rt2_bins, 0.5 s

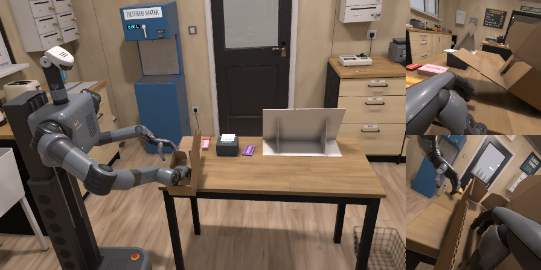R 504 76 826, 3 36 -93, 28 89 36, 66, tips 17 6 124, 27 89 125, 6 87 124, -16 90 121. L 404 299 840, 35 -66 -66, -92 -39 -9, 56, tips 17 -11 124, 27 -83 124, 6 -83 125, -16 -83 121. Base. Camera 810 -1217 1725, -12 89 -44, 99 9 -8

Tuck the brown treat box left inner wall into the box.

0 129 128 129 137 127 128 72 128 128 128 128 128 128 128 128 128 128 128 128 148 127 129 128 128 128 107 128 128 128 128 128 128 128 128 128 128 128 128 128 128 128
